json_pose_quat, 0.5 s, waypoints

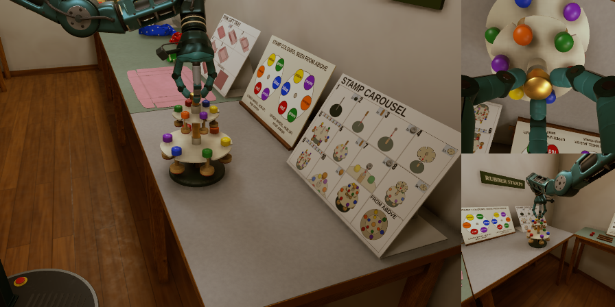R 632 37 1095, 0 2 -100, -12 99 1, 28, tips 0 -23 151, 20 11 151, -18 10 151. Base. Camera 684 -902 1451, 4 87 -49, 100 -3 2
{"arm": {"position": [0.632, 0.037, 1.095], "rotation": [0.002, -0.062, 0.998, 0.008], "gripper": 0.028, "thumb": [0.000, -0.023, 0.151], "index": [0.020, 0.011, 0.151], "middle": [-0.018, 0.010, 0.151]}, "base": [0.000, 0.000, 0.000]}

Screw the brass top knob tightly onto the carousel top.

{"arm": {"position": [0.632, 0.036, 1.095], "rotation": [-0.003, -0.576, 0.818, 0.007], "gripper": 0.026, "thumb": [0.000, -0.022, 0.151], "index": [0.019, 0.010, 0.151]}, "base": [0.000, 0.000, -0.001]}
